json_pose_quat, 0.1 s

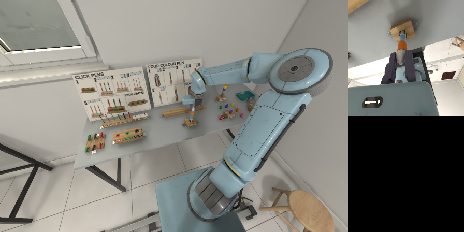R 459 -95 141, 0 1 -100, -15 -99 -1, 18. Camera 16 162 610, 65 -19 -73, -28 -96 0
{"arm": {"position": [0.459, -0.095, 0.141], "rotation": [0.003, -0.997, 0.074, 0.001], "gripper": 0.018}}

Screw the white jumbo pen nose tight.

{"arm": {"position": [0.457, -0.094, 0.141], "rotation": [0.004, -0.982, 0.191, 0.001], "gripper": 0.000}}
